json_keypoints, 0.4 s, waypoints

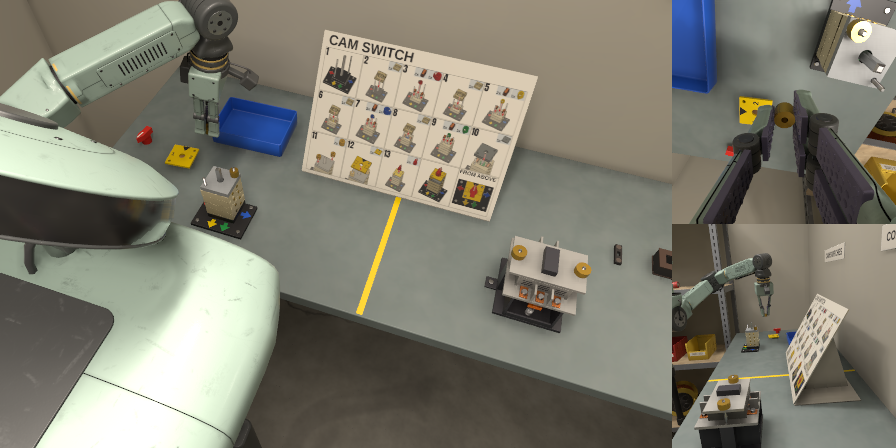R 634 158 174, -3 17 -98, -97 -23 -1, 15. Base. Camera -18 -299 885, 57 17 -80, 32 -95 2
{"arm": {"points": [637.1, 137.5, 292.5, 650.8, 162.3, 174.6, 616.5, 154.3, 174.2]}, "base": [0.0, 0.0, 0.000]}

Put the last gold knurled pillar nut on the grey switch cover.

{"arm": {"points": [556.2, 112.7, 289.8, 562.4, 137.7, 171.5, 533.0, 125.3, 171.7]}}
